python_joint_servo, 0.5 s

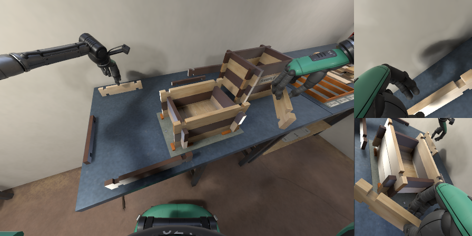R joints 127 84 -108 100 125 -77 -55, 449 -340 178, 1 0 -100, 32 95 0, 9, tips 15 35 124, 23 59 125, 6 59 125, -10 40 63, -21 38 55. L joints 104 42 -104 67 68 -58 54, 699 309 73, -1 0 -100, -94 -34 1, 28, tips 14 -25 124, 23 -68 125, 6 -68 125, -10 -41 66, -21 -39 60. Torso joints 226. Base. Head 0 41. Camera 145 0 422, 65 0 -76, 0 -100 0
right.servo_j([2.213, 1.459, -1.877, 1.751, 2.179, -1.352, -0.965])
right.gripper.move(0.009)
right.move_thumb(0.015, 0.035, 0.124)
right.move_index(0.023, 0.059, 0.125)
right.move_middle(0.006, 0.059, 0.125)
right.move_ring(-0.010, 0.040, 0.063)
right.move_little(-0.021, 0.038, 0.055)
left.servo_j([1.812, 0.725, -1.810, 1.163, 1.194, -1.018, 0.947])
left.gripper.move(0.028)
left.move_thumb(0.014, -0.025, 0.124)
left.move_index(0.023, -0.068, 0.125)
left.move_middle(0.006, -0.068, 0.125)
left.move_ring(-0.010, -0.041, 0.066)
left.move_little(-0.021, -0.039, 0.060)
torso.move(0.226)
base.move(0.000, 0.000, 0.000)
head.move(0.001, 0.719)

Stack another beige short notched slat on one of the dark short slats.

right.servo_j([2.141, 0.927, -1.864, 1.434, 2.448, -1.508, -1.353])
right.gripper.move(0.000)
right.move_thumb(0.017, 0.055, 0.116)
right.move_index(0.022, 0.050, 0.122)
right.move_middle(0.005, 0.049, 0.121)
right.move_little(-0.020, 0.039, 0.055)
left.servo_j([1.817, 0.727, -1.812, 1.168, 1.195, -1.019, 0.949])
left.move_thumb(0.015, -0.025, 0.124)
left.move_index(0.023, -0.067, 0.125)
head.move(0.000, 0.718)
